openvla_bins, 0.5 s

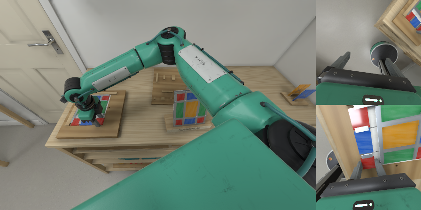R -290 76 593, 0 62 79, -3 -79 62, 39. L -508 148 232, 0 62 79, 88 -37 29, 110. Base. Head -28 52. Camera 549, 0 -62 -79

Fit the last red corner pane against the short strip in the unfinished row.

122 128 128 128 128 128 67 128 128 128 128 128 128 255 128 128 128 128 128
